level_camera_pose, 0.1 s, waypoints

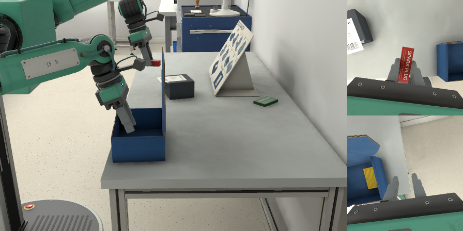R -116 406 958, 35 94 0, 0 0 -100, 30. L -93 368 1466, 30 95 -5, -19 1 -98, 23. Base. Camera 1349, 0 37 93, 100 1 0
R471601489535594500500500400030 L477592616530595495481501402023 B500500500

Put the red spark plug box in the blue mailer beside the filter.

L472595595530595497487501401014 B501501500
